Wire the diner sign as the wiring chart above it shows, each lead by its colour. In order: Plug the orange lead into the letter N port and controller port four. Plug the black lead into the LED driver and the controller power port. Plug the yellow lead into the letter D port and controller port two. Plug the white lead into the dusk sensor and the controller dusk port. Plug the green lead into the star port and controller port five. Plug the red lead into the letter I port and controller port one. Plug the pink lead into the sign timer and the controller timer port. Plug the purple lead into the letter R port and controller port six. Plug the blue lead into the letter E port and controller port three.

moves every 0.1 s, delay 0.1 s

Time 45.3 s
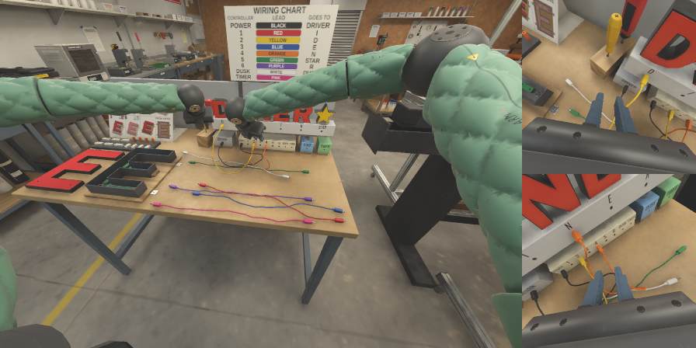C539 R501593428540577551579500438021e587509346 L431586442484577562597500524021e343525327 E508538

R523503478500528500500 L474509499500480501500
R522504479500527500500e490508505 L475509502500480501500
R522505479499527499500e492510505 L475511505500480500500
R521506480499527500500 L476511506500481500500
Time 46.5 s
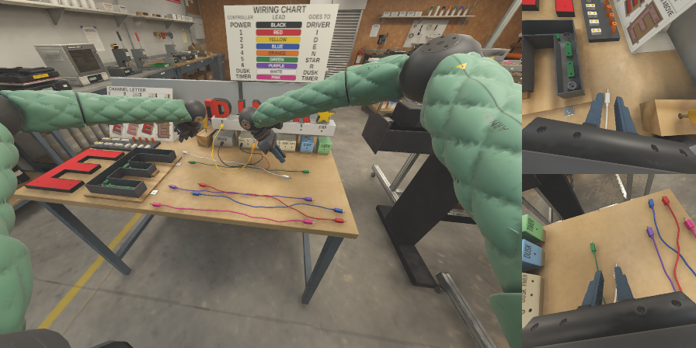C539 R526608404562577484475500403021e588513347 L400608451443577529546500589021e353533340 E508538

R505522494500508500500 L496521505501495501500
R504513496500505500500 L498512502501497501500
R503505497 L500504500500498500500
hold
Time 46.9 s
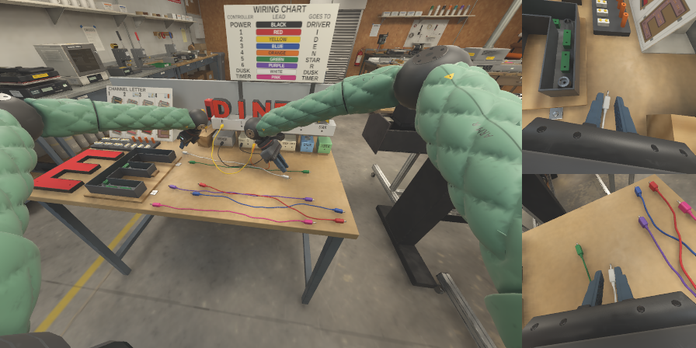C539 R528617402560576477464500407021e588517348 L398617453441576525539500592021e356536342 E508538

L501498499
hold
R500500499 L501499499
R500505498500502500500 L501504499
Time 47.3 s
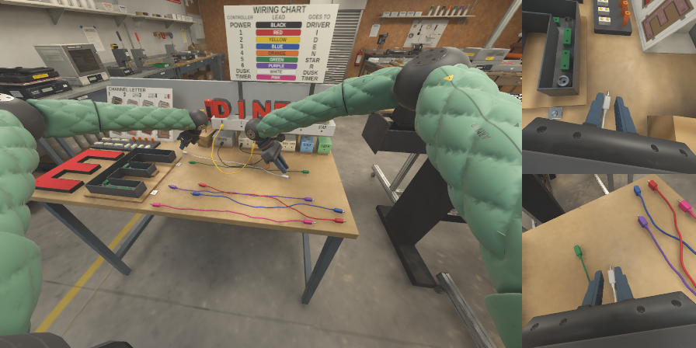C539 R528617402560576477465500407021e588518348 L398617453441577525539500592021e356537342 E508538

R501511498500503500500 L501510498500499500500
R502514498 L500513498
R501513499500501500500 L500513499
R500511499 L500511499
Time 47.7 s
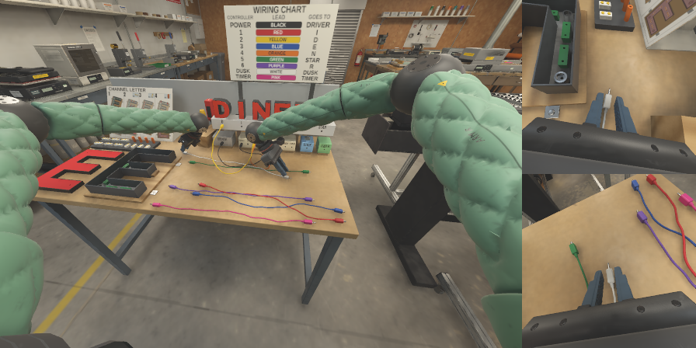C539 R528622401560576475462500408021e588522349 L398622453441577524538500593021e357539343 E508538

R500508499 L501507498
L501502498
hold
R501498498500500501479 L500498499500500500479
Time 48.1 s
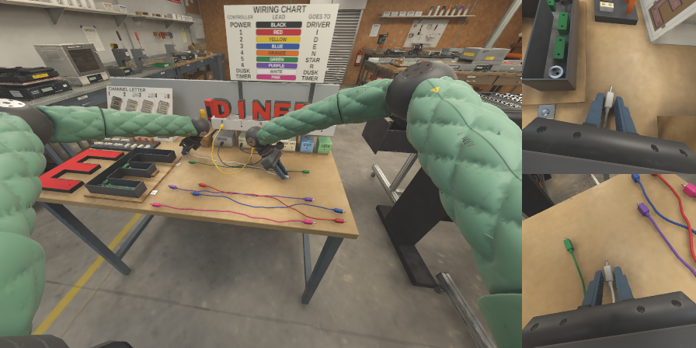C539 R528625401560576475461500408021e587523350 L398625453441577524538500593021e357540344 E508538

hold
hold
hold
hold
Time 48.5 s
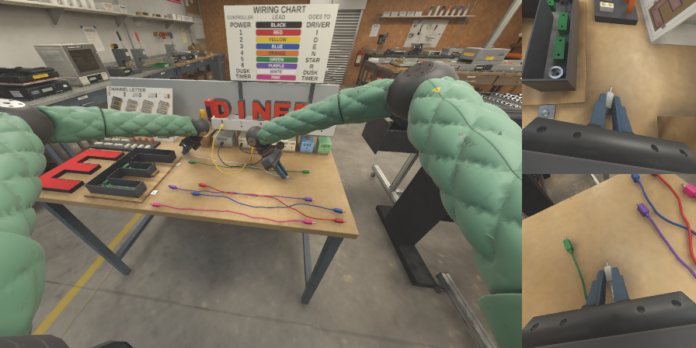C539 R528625401559577475461500408012e588523350 L397625453441577524538500593012e357540344 E508538

hold
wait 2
R500488499 L502488498e508497506
R499477497501499500500 L503477495
R495467485501495500500 L503465483501503500500
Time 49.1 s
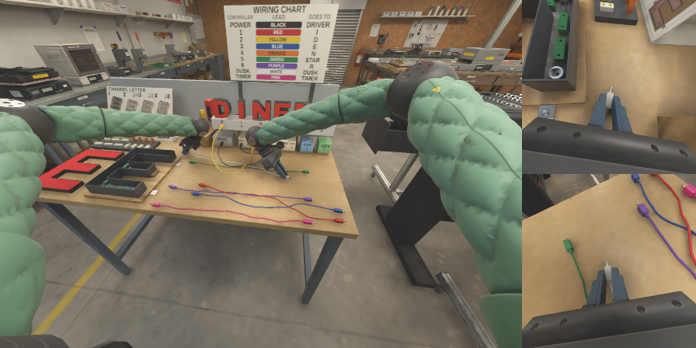C539 R527622401559577475462500408012e588520348 L398623452441577524538501593012e357537343 E508538

R491465469501491500500 L502463467501506500500
R488463456501487499500e500471491 L501462455501510500500
R488466451501485499500e500471490 L502466448501512499500
R490470452501481500500e502473489 L509469447501514499500
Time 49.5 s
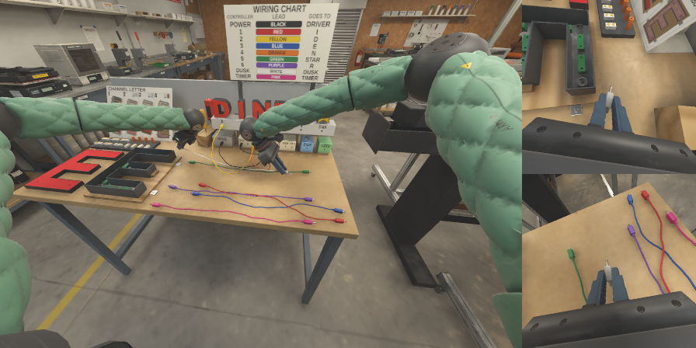C539 R523609388563577486476502403012e591506344 L398608438444576532548499588012e342532329 E508538

R495472458502478500500 L520472450501516499500
R504477476502475501500 L540476462501518499500
R512482494502474501500 L556482473501519498500e503493502
R518488510501475501500 L567487486501518498500e516490517
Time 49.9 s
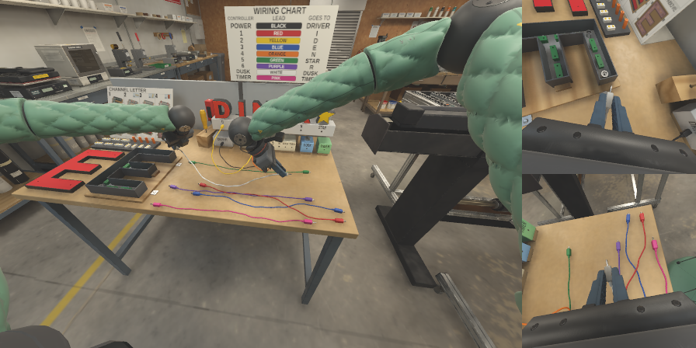C539 R523598375563577510510505401012e598495338 L410598421455577546568495573012e337530322 E508538

R520491518502476501500 L570491494501518497500e524491525
R522494523502477502500 L571494499501517497500e529492530
R522495526502478502500 L570496502501516497500e532492532
R522496528502479501500 L570497504501516498500
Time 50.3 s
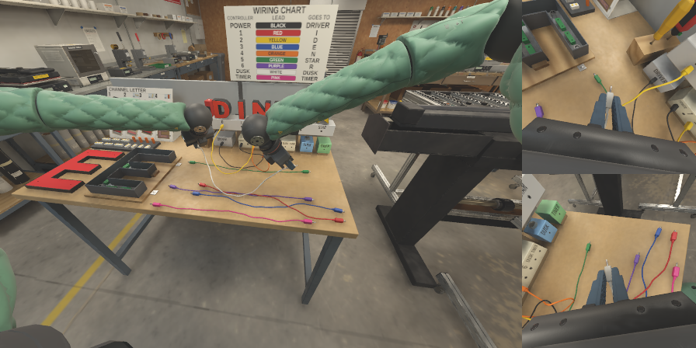C539 R531595383553578533544508410012e610493331 L439595419471577557584492554012e347525332 E508538

R522497530503479501500 L569497506501515498500
R523498531503480502500e531509488 L568498508501515498500
R524499532502480502500e532510487 L570499509501515498500
R523499532502481502500 L569499509501514498500
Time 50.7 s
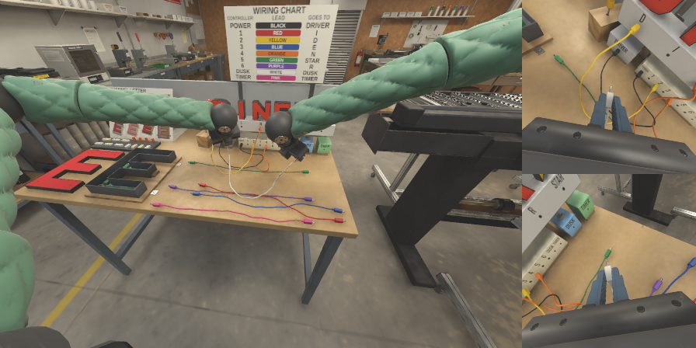C539 R540594397540577550568511428012e624495324 L468594422486577562593489534012e363523345 E508538

R522500532502481502500 L567500509501514497500e544501529
R521501532502481502500 L566501510501514497500e544502527
R521501532502481501500 L565501510501514498500e545505526
R521503532502481501500 L563502511501514498500e544508524
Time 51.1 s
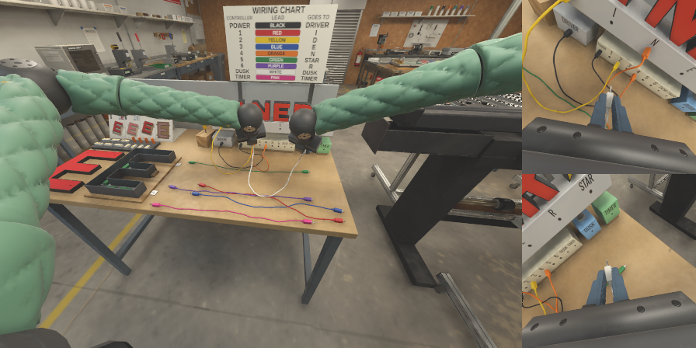C539 R548595411522577560585514450012e636500318 L496595426502577564598486514012e380523356 E508538

R520504534502482502500 L562504513501514498500e545510523
R518508535501483502500 L558507516501513498500e543513521
R516513537501483502500 L553513520501512498500
R509522536501487501500 L535522526501509498500
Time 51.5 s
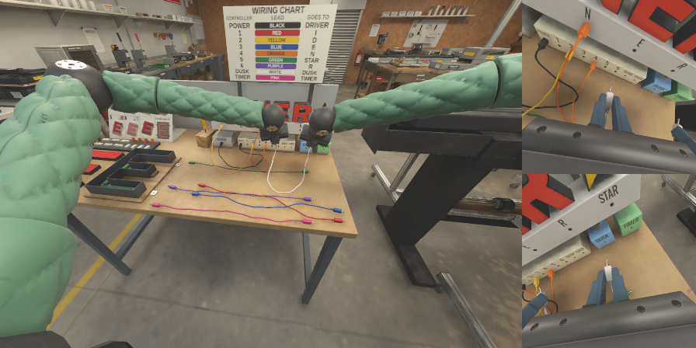C539 R556598426504576565595516475012e644507316 L522599433516576563599484495012e397526364 E508538

R503530534501492501500e489527522 L518529530501506499500
R498532527501496500500e488531523 L505531526501504499500
R498529518500498500500e496542519 L501530519
R500522509e500538513 L500522510
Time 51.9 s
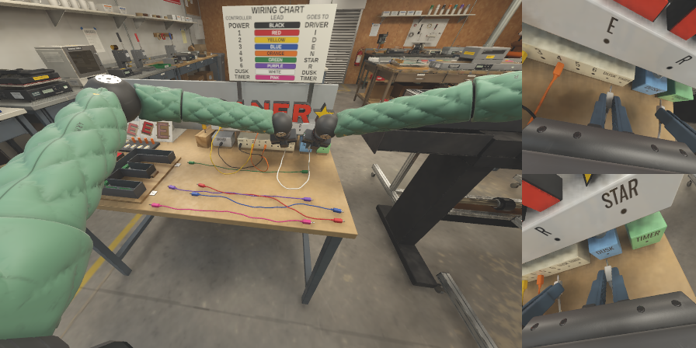C539 R558611439497576565598517486012e643519321 L530611443522576562598483487012e404535367 E508538

R501514504e496521510 L500513504
R500506501501500500500 L499504501500500500500
hold
hold
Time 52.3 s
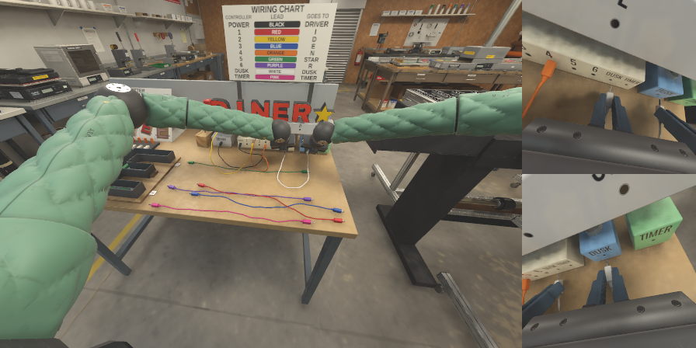C539 R559617442496575566598517486012e643523323 L530617446522576562598483486012e404537368 E508538

hold
hold
L499499499
R498498499 L498499499
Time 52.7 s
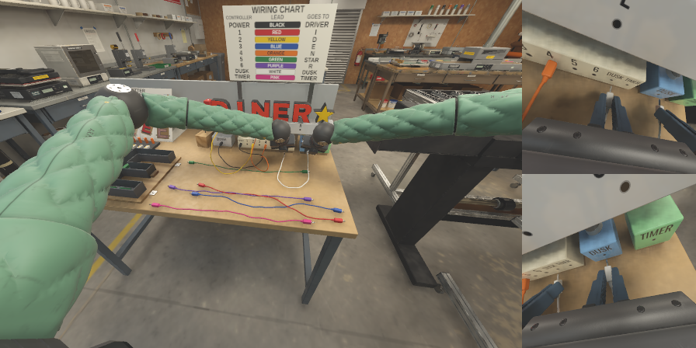C539 R559617442496575566598517486012e643523323 L530617446522576562598483486012e405538368 E508538

hold
R498498499
L499499499
hold
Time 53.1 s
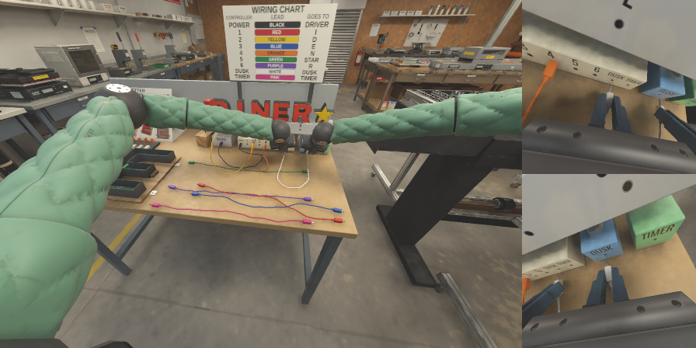C539 R558617442496575566598517486012e643523323 L530617446522576562598483486012e404538368 E508538

hold
L499498500
R499498501 L499498502
R499498503 L500498504
R500499504 L500498505
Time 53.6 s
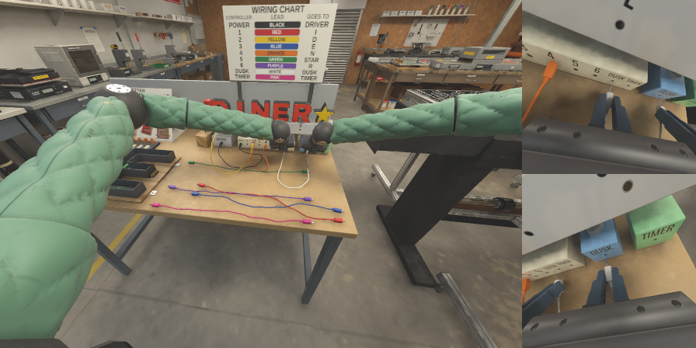C539 R558617443496575566598517486012e642524323 L530617447522576562598483486012e405538368 E508538

R500499504 L500498505
R500498505 L500498504
R500498505 L500498504
R500498504 L499498504
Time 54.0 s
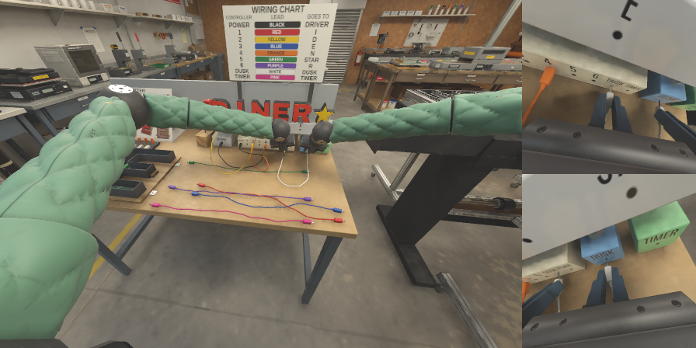C539 R558617445496575566598517486012e641524324 L530617449522576562598483486012e406538368 E508538

R500498504 L500499505
R500498506 L500499507
R501498507 L500499508
R501498507 L500499507
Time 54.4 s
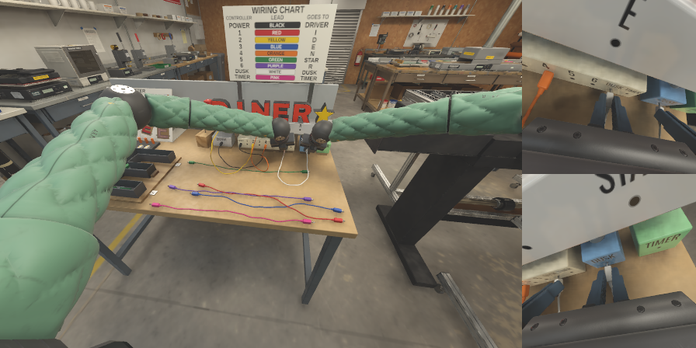C539 R559617447496576565598517486012e640524326 L531617451522576561598483486012e407538369 E508538

R501499508501500500500 L500499508
R501499508 L500499509
hold
R500499504
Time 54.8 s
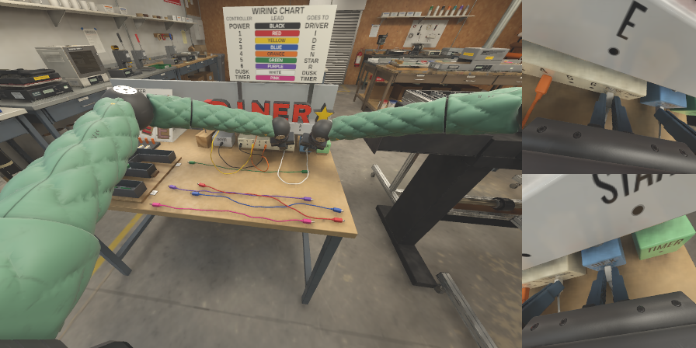C539 R559617449496576565598517486012e640525327 L531617453522576561598483486012e408539370 E508538

hold
hold
R500498501 L499499502
R499498499501500500510 L499499499502500500510
R499498498501500500509 L499499499501500500509
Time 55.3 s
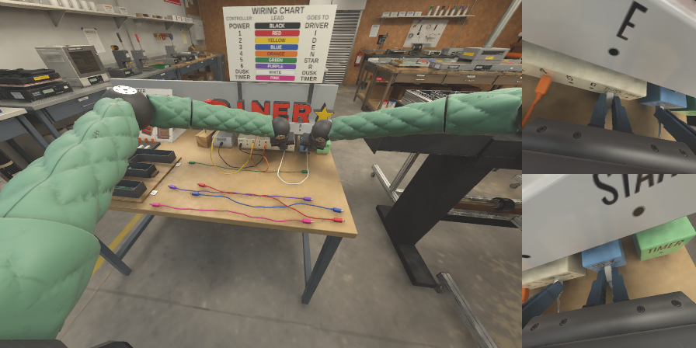C539 R559617449496576565598517486012e640525326 L531617453522576561598483486012e407539369 E508538

hold
hold
R499496497 L499496497
R500490491 L497489491
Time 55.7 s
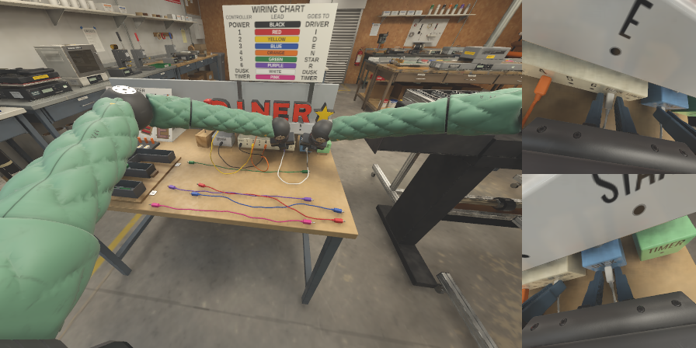C539 R559617448496575565598518486021e640524325 L531617452522576561598483486021e407538369 E508538

R500481484 L494481485
R501470474e507485490 L491470476e490485495
R501462466500501500500 L485462469500499500500
R500458462500506499500 L473458466500494501500
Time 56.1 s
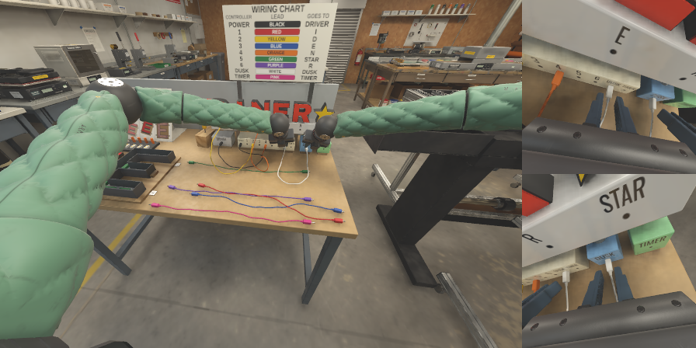C539 R559606438496575566597518486021e646517318 L527606443522575562598483487021e400531365 E508538

R498463463499511498500 L459462468500489502500
R495473470498516497500 L446473476499484503500
R493483475498521496500e477482512 L435483483499479504500e472487485
R492492481498524496500e469485519 L429492490499475504500e475491487
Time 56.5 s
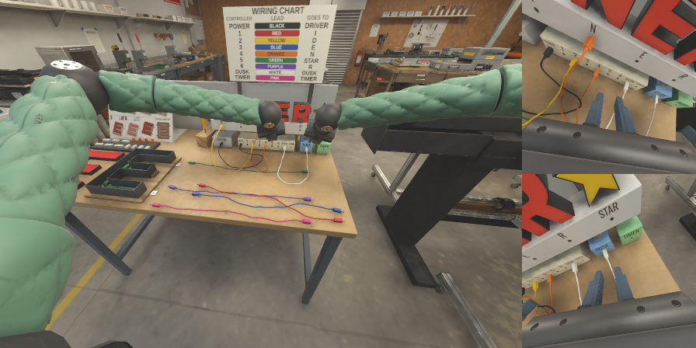C539 R558594425513576564593514465021e644508316 L506594433505576565599486508021e386522359 E508538

R493496485498526497500e466490523 L427496493499473504500e476496488
R495500487497527498500e464496526 L428500496498473503500e478501489
R495503488497528498500 L429502497498473503500e480503490
R495505489497528497500 L430504498498472503500e483507492
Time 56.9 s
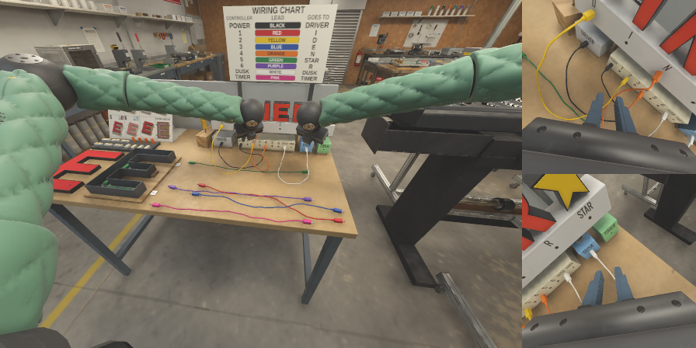C539 R557594420538577551573509432021e632503324 L476594431478577560589490545021e374520352 E508538

R495506490497528498500 L429506499498471503500e483508492
R495507491497528498500 L430508500497472503500e485509493
R495509491498528498500 L431509500497472503500e486511494
R495512491498527498500 L432511500498471503500e487513495
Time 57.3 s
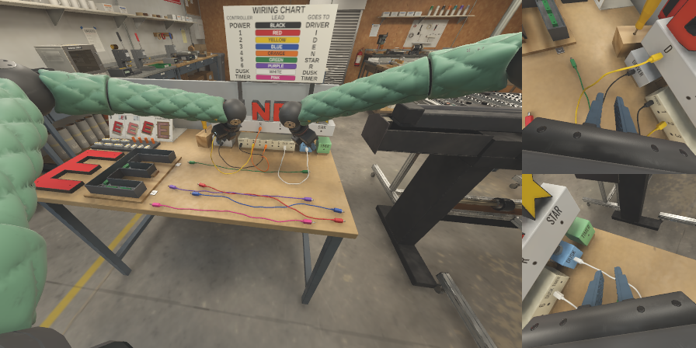C539 R554597416557577528539505408021e619505332 L447597431454578543564495577021e365523347 E508538

R496515490497527499500 L433514499498471503500e489514496
R496520491498525499500 L441520499498474503500
R496526492498523499500 L448526498498477502500
R498529494499516499500 L463528498499484501500
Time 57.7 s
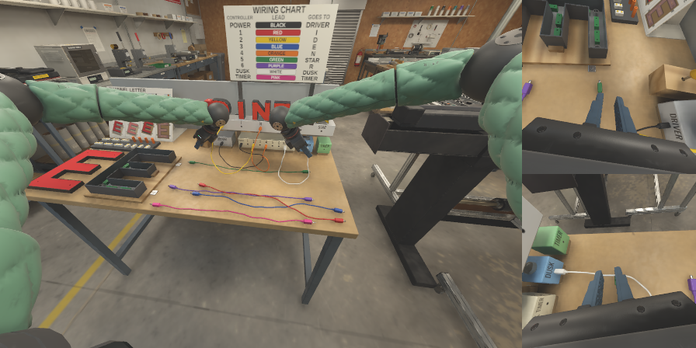C539 R552606413564577503503501400021e610513340 L421606431439577520531499595021e359529344 E508538

R499528495499511500500 L476528498500489501500
R500521496500506500500 L488520498500493501500
R501513497500504500500 L494513498500496501500
R501506497 L497505498500498500500
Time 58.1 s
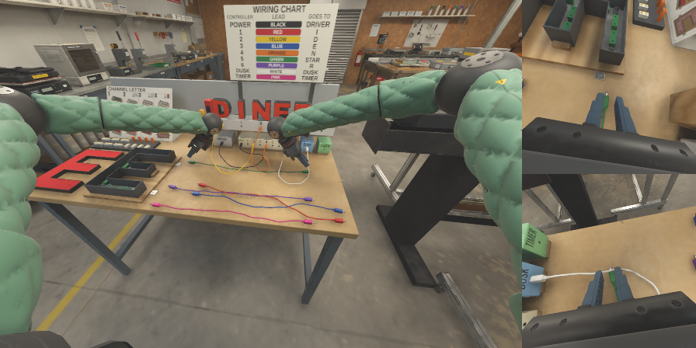C539 R552616411564576495492500400021e608520342 L414616431437576512519500598021e358534344 E508538

hold
R500498499
hold
hold
hold
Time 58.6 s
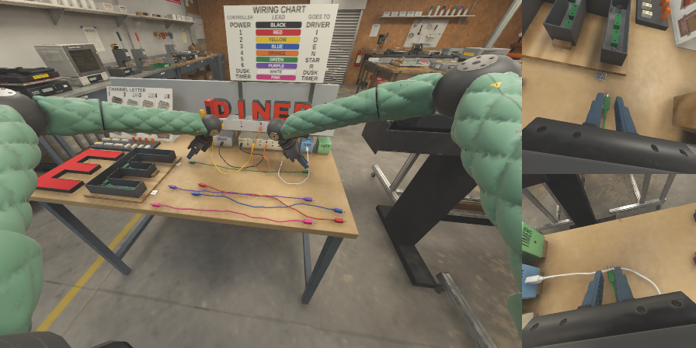C539 R552617411564576494491500400021e608520343 L413617431437577512518500598021e358534344 E508538

L502498499
R502498499 L503497499
L503497499
R502499498
hold
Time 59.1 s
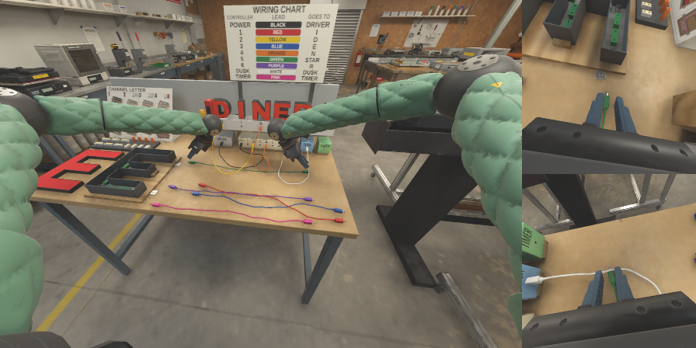C539 R552617411564576494491500400021e608520343 L414616431437577512518500598021e358534344 E508538

hold
R500505499500499500500 L500502498500497500500
R499511499500497500500 L500507498500494500500
R500514499 L500513498500494500500
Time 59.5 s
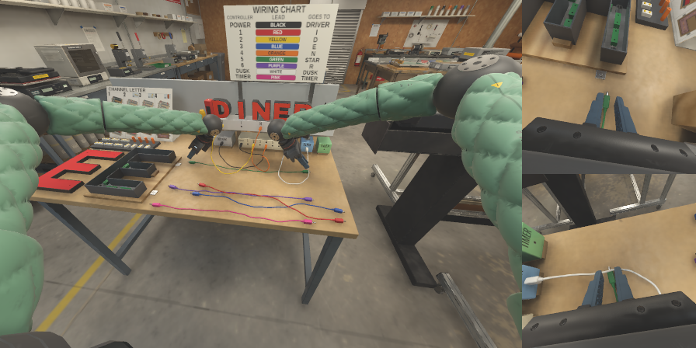C539 R552619411564576495492500400021e608522344 L414618431437577510516500599021e359535345 E508538

R501513500 L500515498500496500500
R501512499 L500514498
R500508498 L500510499500499500500
hold
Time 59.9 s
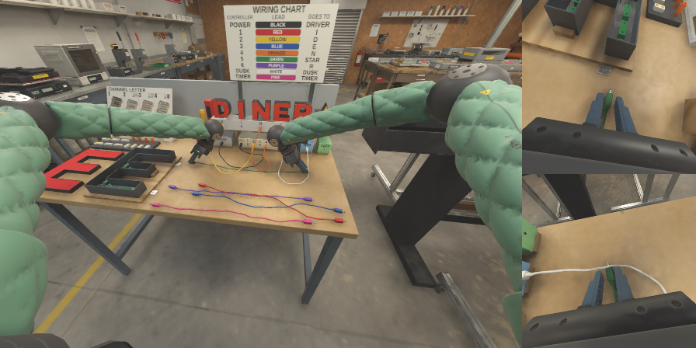C539 R552624411565576496494500400021e607525344 L414624431436577506511500599021e360538346 E508538

L501499498
R501499499500500501479 L501498498501500500479
R501499499
hold
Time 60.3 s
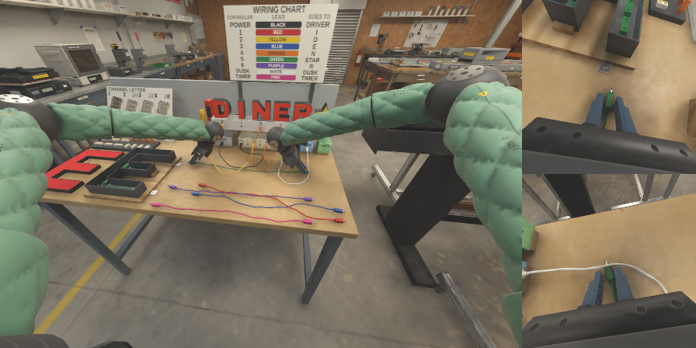C539 R552625411564577496494500400021e608525344 L413625431436577507510500599012e360539346 E508538

hold
L501498499
hold
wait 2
R500488499 L502488499e508495505
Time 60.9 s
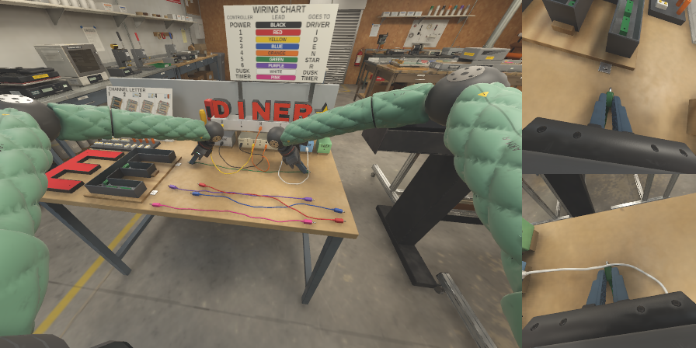C539 R552625411564577496494500400012e607525344 L414625431436577507510500599012e360539346 E508538

R499477497500499500500 L503477497500501500500e506491503
R495467486501496500500 L503466485500504500500
R491462473500492500500e503476492 L502461471500508500500
R488461461500488500500e506473489 L502461459500513500500
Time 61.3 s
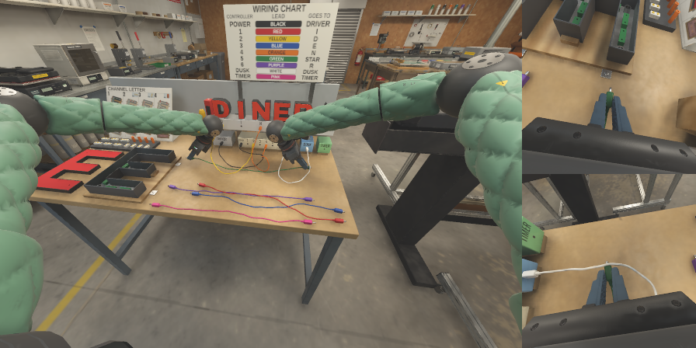C539 R549613405564577501501500400012e610516340 L414613424437577511517500599012e355532340 E508538

R488464456500486500500e508474487 L504463454499516501500
R492466460500482500500 L514465458499520501500
R497468469499478500500 L528467469499523500500
R506472485499477500500 L543471487500525500500
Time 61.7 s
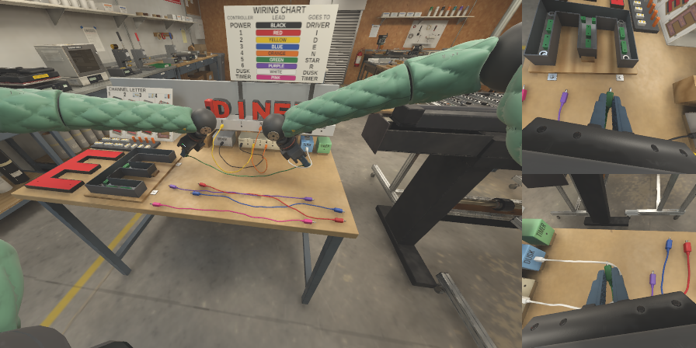C539 R546598391561577519528501404012e617502333 L420598409443577529544500590012e346526331 E508538

R512476499499477499500 L556474502500527501500e519486515
R516478508498478499500 L563477513500526501500e530484524
R517480513499478499500 L564480519500525500500e535487527
R519483519500479500500 L563484524500524499500e536490527
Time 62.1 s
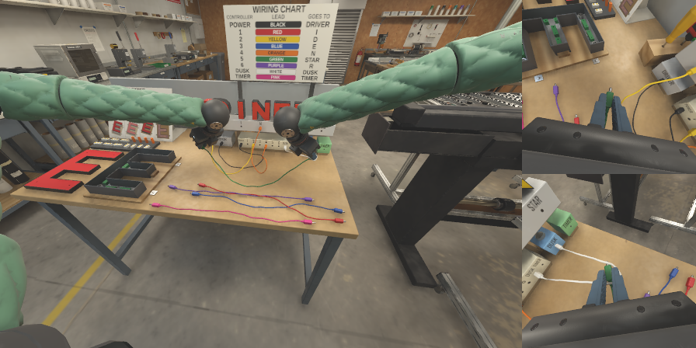C539 R551591394552577538559500419012e628497323 L444590413456576547574501567012e355519338 E508538

R519486524500480500500 L563487527500523499500e538493527
R520489528500481500500 L562489529500521499500e539496527
R521491529500481500500 L562491531500521499500e539498526
R520492529500481500500 L561491531501521500500
